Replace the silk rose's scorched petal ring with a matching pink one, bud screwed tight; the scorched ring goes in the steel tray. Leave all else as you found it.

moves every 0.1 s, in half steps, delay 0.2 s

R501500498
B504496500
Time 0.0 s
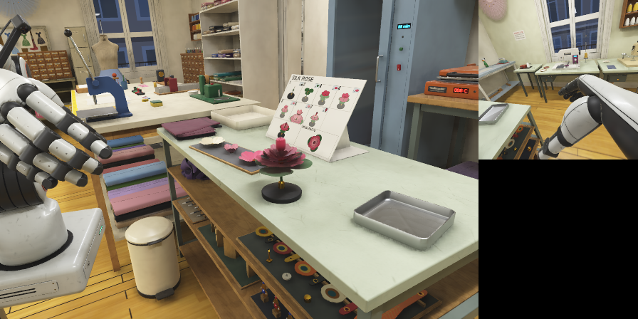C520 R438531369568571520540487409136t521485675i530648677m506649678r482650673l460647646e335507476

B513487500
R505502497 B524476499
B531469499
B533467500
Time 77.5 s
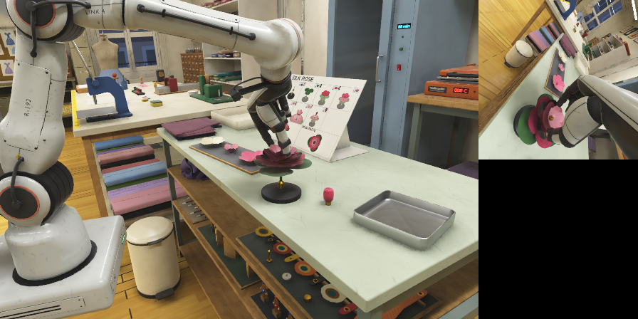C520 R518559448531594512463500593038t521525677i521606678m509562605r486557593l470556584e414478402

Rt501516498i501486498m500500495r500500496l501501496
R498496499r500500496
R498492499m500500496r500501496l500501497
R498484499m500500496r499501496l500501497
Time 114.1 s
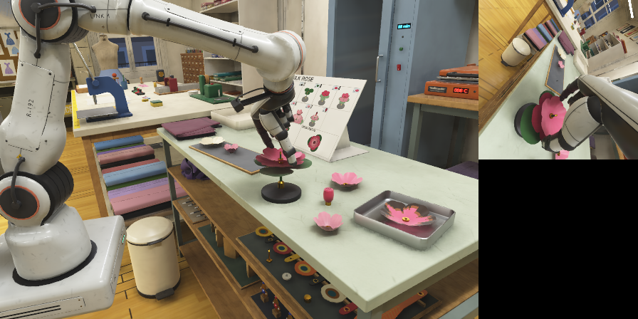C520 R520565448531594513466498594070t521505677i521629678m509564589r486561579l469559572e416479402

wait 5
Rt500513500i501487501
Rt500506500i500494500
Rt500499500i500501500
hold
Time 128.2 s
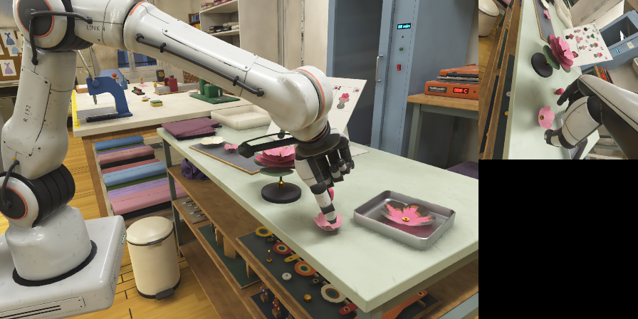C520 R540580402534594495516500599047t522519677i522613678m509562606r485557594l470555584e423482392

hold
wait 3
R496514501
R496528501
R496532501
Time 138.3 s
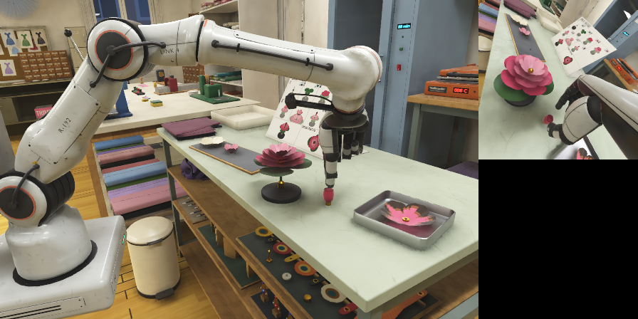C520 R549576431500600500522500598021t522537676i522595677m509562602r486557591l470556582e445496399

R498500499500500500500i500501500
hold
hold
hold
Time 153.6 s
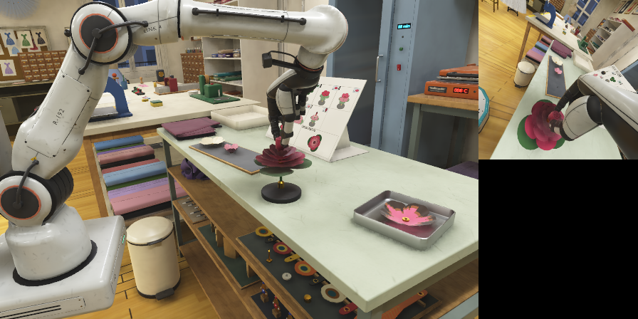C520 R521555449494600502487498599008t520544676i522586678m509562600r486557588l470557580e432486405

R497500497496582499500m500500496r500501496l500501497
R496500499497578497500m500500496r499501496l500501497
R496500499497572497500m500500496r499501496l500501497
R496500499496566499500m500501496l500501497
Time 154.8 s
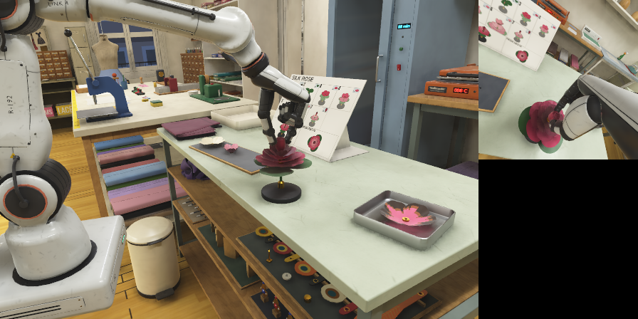C520 R522555449496600504598503520010t520544676i522586678m510564590r486560580l469559572e395474403

R496502499495558503500
R496502499495564503500
R496502499492570504500
R498502499492578504500
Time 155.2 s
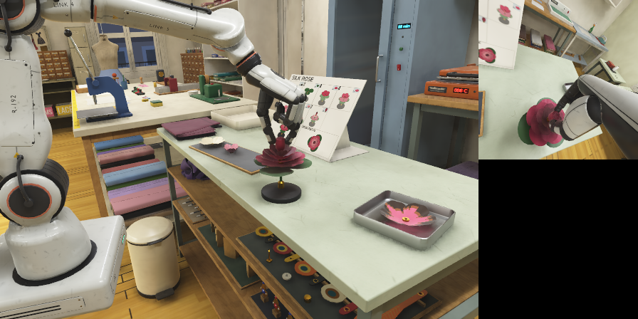C520 R521555449497600504597504476010t521544676i522586678m510564590r486560580l469559572e397474405

R497502501494586504500
R497502501494590506500
R498502499494590506500
R498502499494582506500t502507498i501495498
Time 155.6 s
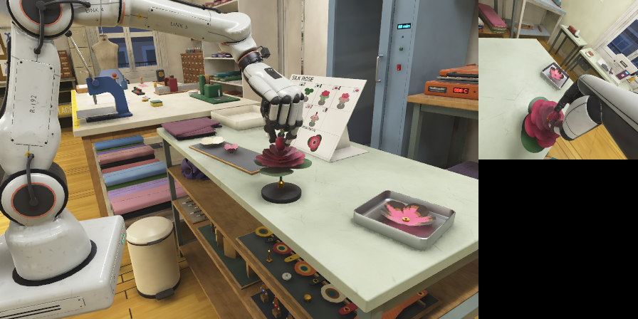C520 R521555448497600504563505422010t521544677i522585678m510564590r486560580l469559572e410478415

R499502502494564504500t501502500i500499500
R499502502496546505500t500499500i500501500
R498500499499524504500i500501500
R499502497499512504500t501498500i500501500
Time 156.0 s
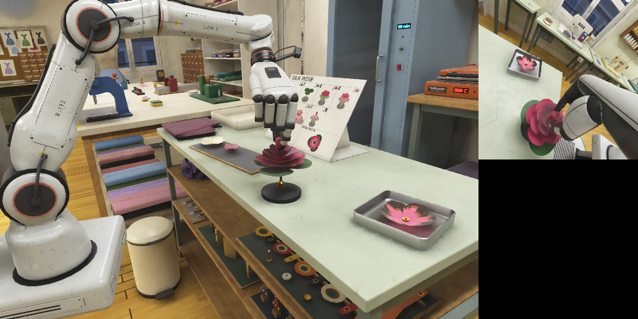C520 R521555449497600503518503402011t521543677i522587678m510564590r486560580l469559572e424485424

Rt501497500i500502500
Rt500495500i499506500m500500503r500499502l500499502
Rt500497500i499506500m500497506r500499505l501497504
Rt500499500i499504500m499498510r500499505l501496506
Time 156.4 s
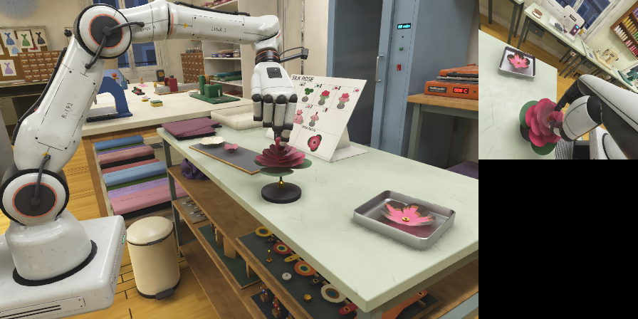C520 R521555449496600502512503401016t521540677i522590678m510564590r486560580l469559573e426487425

R499498497500496500500i500501500m499500507r500498509l501498507
R499498497503482499500t500501500m499501506
R498498499503462499500m500500503r500499507l500500505
R497496497503440497500m500500503r500500503
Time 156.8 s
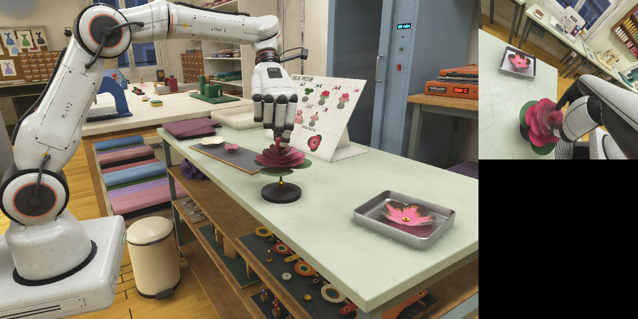C520 R521555449496600503518503402019t521539677i522595678m509562600r486557590l470556581e425486424

R497496497505422497500m500500503r500500502
R497496497506414496500m500500503l501500501
R498496499506410494500m500500503
R498496499508412494500
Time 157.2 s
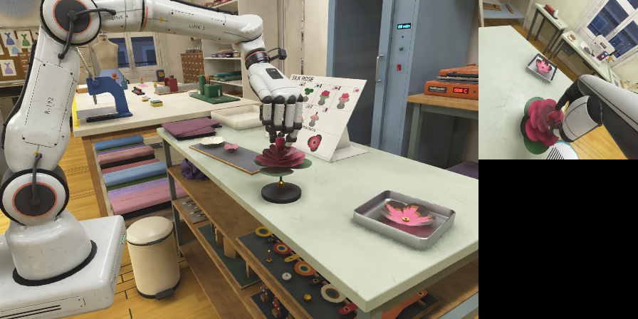C520 R521555449495600502567505426018t521539677i522595678m509562604r486557593l469555584e411478415

R496496499508418494500
R499496497506424494500
R499496497506432496500
R499496497506438496500
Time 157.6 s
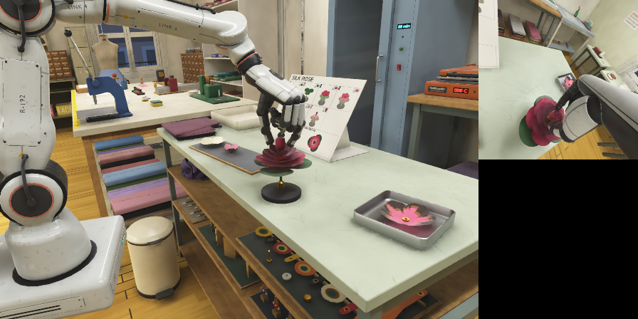C520 R521555449495600502598506480018t521539677i522595678m509562605r486557593l470555584e398474406

R498496499508444496500
R499496497508448496500
R501496498506450496500
R499496497505452497500
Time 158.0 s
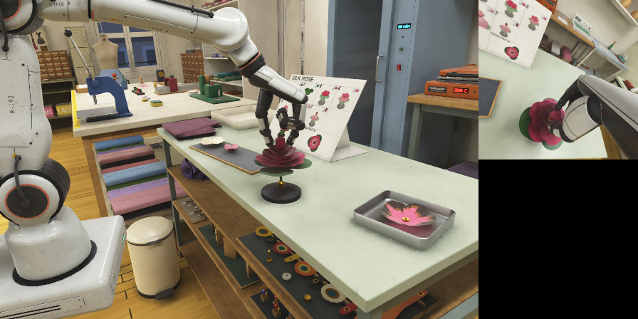C520 R521555449495600502597504524018t521539677i522595678m509562605r486557593l470555584e396474403

R501496498505452497500
R501496498505450497500
R498498499505448497500
R498498499506444500500
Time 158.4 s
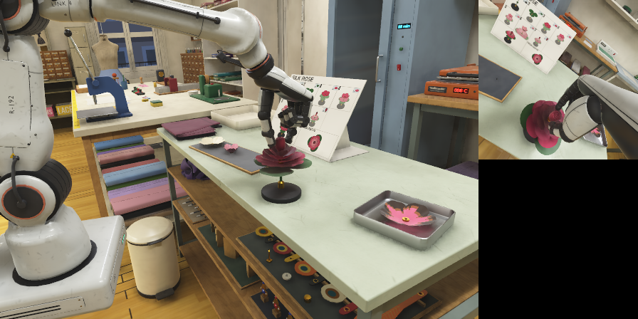C520 R521555449497600501581502559018t521539677i522595678m509562605r486557593l470555584e400474403

R501498498506438500500
R501498498504432499500
R500498500504428499500
R498498499506420500500
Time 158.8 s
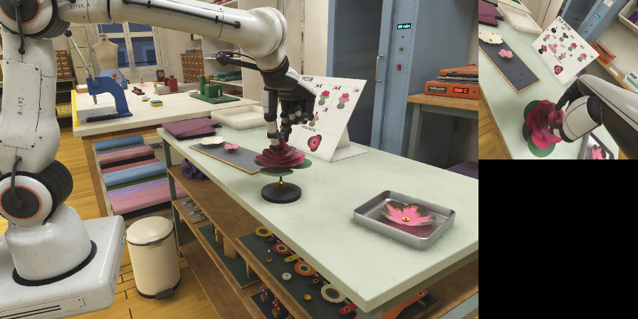C520 R521555449497600502546500589018t521539677i522595678m509562605r486557593l470555584e411477403

R499498497506416502500
R499498497504414501500
R500500500504416501500t500502500i499498500
R499500502504426501500t500505500i500494500
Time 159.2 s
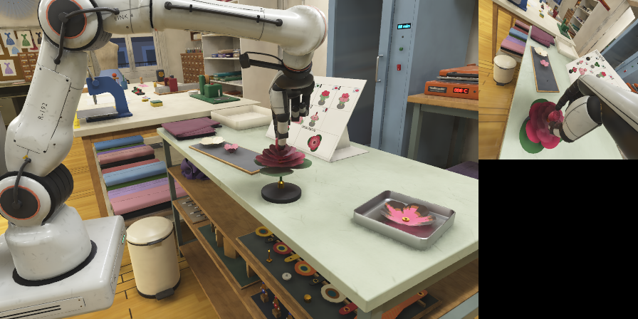C520 R521555449498600503485497599018t521539677i522594678m509562605r486557593l470555584e430485404

R497500501501440503500t500505500
R497498501501460504500t500505500i501493500
R497500501499478504500t500504500i501494500
Rt500499500i501494500
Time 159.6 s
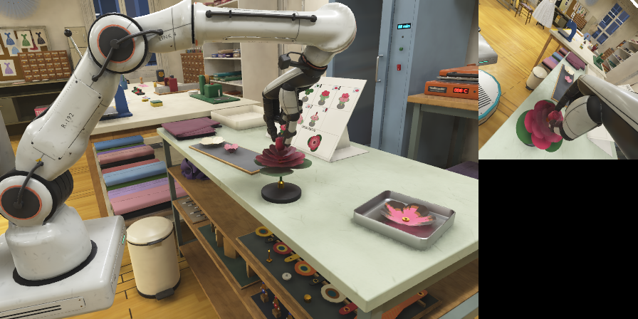C520 R521555449498600504442496582010t521544677i522588679m509562605r486557593l470555584e444495408

R498500499499500502500t500503499i500496499m500500499
R498502499499516502500t501508497i501493497m500500496r500500497l500501497
R499502497497534501500t501513497i501491497m500499495r500500496l501500496
R499500497497554501500t501512497i501491497m500500495r500500496l501501496
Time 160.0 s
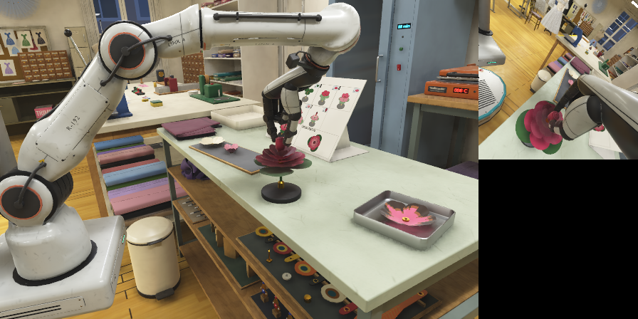C520 R521555449496600503443496582009t521544677i522586678m509562604r486557593l470556584e444496408

R498498499497572501500m500500495r500500496l501501496
R496500499497580501500t502510498m500500496r500500496
R496500499498584499500m500500496r500501496l500501497
R496500499498584499500m500500496r500501496l500501497
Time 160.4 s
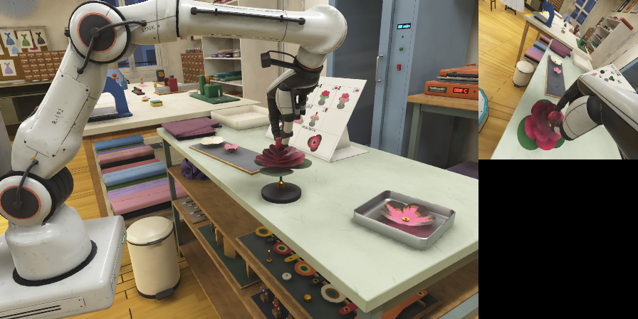C520 R521555449495600502489498599008t520544676i522586678m509562598r486557587l470557578e431486405

R496500499496584499500
R496500499497578497500m500500496r499501496l500501497
R496500499497574497500
R496500501496568499500t503511497m500501496r499501497l500501498
